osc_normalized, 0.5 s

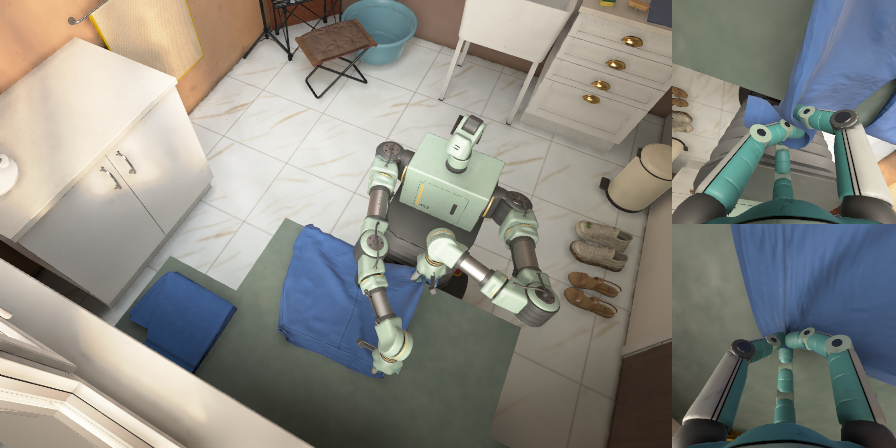R 636 59 822, 10 0 -100, -88 46 -9, 2, tips 0 -4 146, 9 5 140, -9 8 148. L 333 61 915, 0 -1 -100, 79 -61 1, 17, tips 0 17 144, -17 9 134, -11 -9 142. Base. Camera 929 46 2183, -44 -23 -87, -47 88 0

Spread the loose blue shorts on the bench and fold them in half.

[0.005, -0.067, 0.182, -0.008, -0.021, 0.025, 0.58, 0.000, 0.000, 0.000, 0.000, 0.000, 0.000, 0.000, 0.000, 0.000, -0.011, -0.097, 0.072, -0.030, 0.009, 0.014, 0.75, 0.000, 0.000, 0.000, 0.000, 0.000, 0.000, 0.000, 0.000, 0.000, 0.000, 0.000, 0.000]
